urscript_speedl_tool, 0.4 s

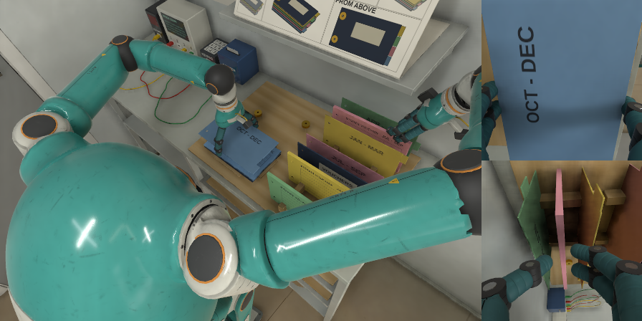R 288 615 492, -36 86 36, -70 1 -71, 19, tips 0 -19 145, 12 18 147, -12 18 146. L -130 713 595, -1 100 5, -73 3 -68, 126, tips 0 71 146, 12 -73 146, -12 -72 146. Base. Camera 786, -13 81 58, 99 16 0

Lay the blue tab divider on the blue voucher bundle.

speedl(in_tool([-0.013, 0.004, 0.070, 0.01, 0.04, 0.02]), a=5) # right
rq_move(232) # right
set_thumb([0.000, 0.013, -0.001]) # right
set_index([0.000, -0.011, -0.002]) # right
set_middle([0.000, -0.010, -0.001]) # right
speedl(in_tool([0.005, -0.003, 0.013, 0.00, 0.05, -0.02]), a=5) # left
rq_move(29) # left
set_thumb([0.000, 0.006, 0.001]) # left
set_index([0.000, -0.004, -0.002]) # left
set_middle([0.000, -0.004, 0.000]) # left
set_base([0.000, 0.000, 0.000])
